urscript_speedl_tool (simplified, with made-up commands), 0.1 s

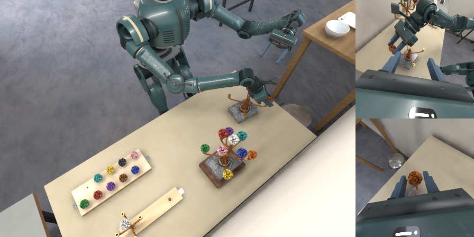R 413 796 595, 69 73 -2, -3 1 -100, 44. L 411 674 747, -56 49 -67, -77 -1 64, 70. Base. Camera 945, -2 85 53, 100 3 0

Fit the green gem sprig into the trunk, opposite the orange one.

right: speedl(in_tool([0.000, 0.000, 0.000, 0.00, 0.00, 0.00]), a=5)
right: rq_move(138)
left: speedl(in_tool([0.000, 0.000, 0.000, 0.00, 0.00, 0.00]), a=5)
left: rq_move(93)
set_base([0.000, 0.000, 0.00])
